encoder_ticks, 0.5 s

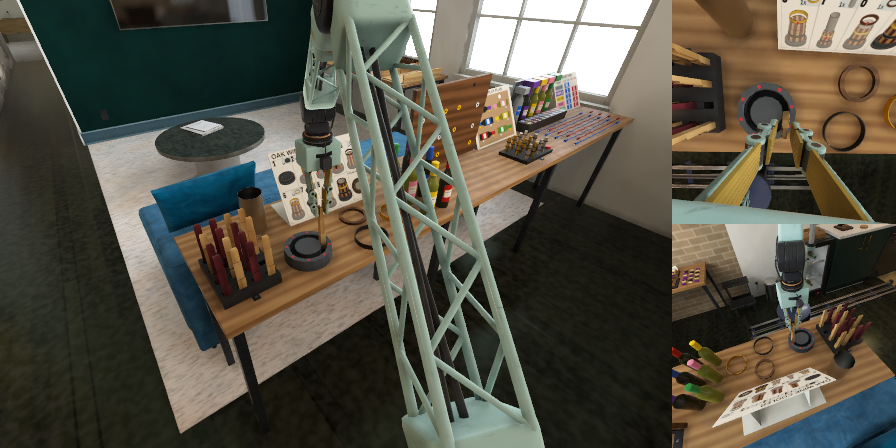R joints 23 47 85 0 48 -16, 843 -348 187, 0 0 -100, -12 -99 0, 26. Torso joints 152. Base. Camera 51 159 810, 65 -47 -59, -59 -81 0
2312,2581,3016,2049,2596,1862,26,152,0,0,2048

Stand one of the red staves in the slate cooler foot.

2311,2565,3009,2050,2618,1863,26,152,0,0,2048
